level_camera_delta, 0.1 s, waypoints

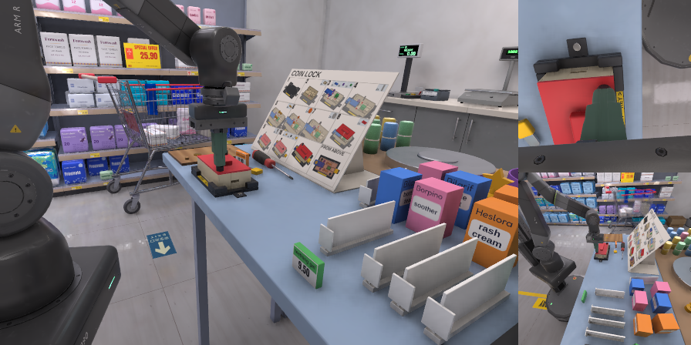R -80 192 622, 0 100 0, -88 1 -47, 0. Base. Camera 266, 1 33 94, 100 -3 0

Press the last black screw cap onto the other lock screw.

R500514498499501501500 B500500500
